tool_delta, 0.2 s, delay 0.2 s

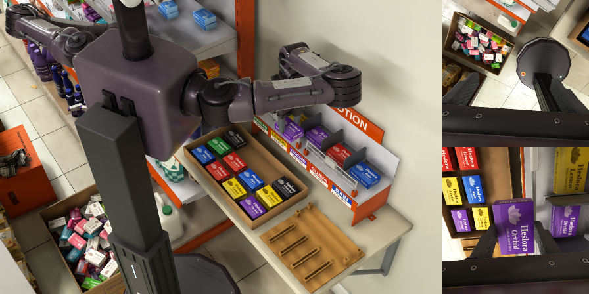R 170 1170 1225, 0 100 0, 82 0 57, 55. L -387 1181 1375, 0 100 0, 86 0 -52, 110. Base. Camera 2240, -4 72 70, 100 5 0

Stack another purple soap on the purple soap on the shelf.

R473592501500500500497 L501500500500500500500
